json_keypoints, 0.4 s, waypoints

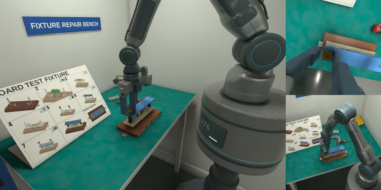R 433 -209 108, 0 0 -100, -82 -58 0, 38. Base. Camera 589 408 483, -29 -85 -43, -95 32 0
{"arm": {"points": [432.7, -208.2, 228.4, 456.9, -191.7, 108.5, 409.2, -225.4, 108.4]}, "base": [0.0, 0.0, 0.000]}

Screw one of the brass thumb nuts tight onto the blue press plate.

{"arm": {"points": [435.3, -208.2, 229.1, 456.6, -188.1, 109.2, 414.4, -228.6, 109.1]}, "base": [0.0, -0.1, 0.000]}
